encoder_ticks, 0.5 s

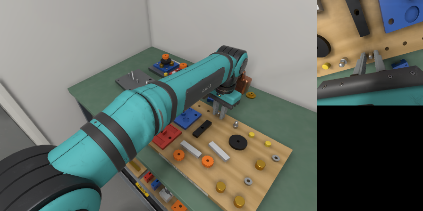R joints -13 16 84 0 80 10, 802 172 35, -1 0 -100, -5 100 0, 22. Camera 359 -126 560, 38 63 -68, 81 -58 -8
1900,2234,3004,2047,2954,2163,22

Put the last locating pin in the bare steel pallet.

1899,2232,3006,2048,2949,2163,0
